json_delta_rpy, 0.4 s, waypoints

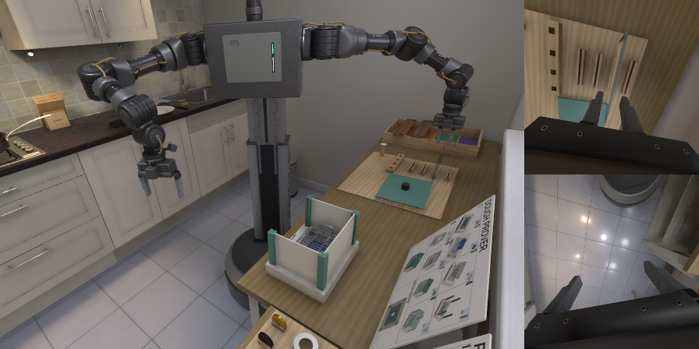R 490 -257 936, 0 0 -100, 0 100 0, 110. L -73 800 914, 0 0 -100, 48 88 0, 30. Base. Camera 1212 241 1413, -86 -19 -47, -18 98 -6

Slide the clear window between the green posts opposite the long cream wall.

{"right": {"position": {"x": 0.6, "y": 0.0, "z": 0.2}}, "left": {"position": {"x": -6.1, "y": 9.4, "z": -86.1}, "rotation": {"roll": 0.2, "pitch": 0.1, "yaw": 1.2}}}
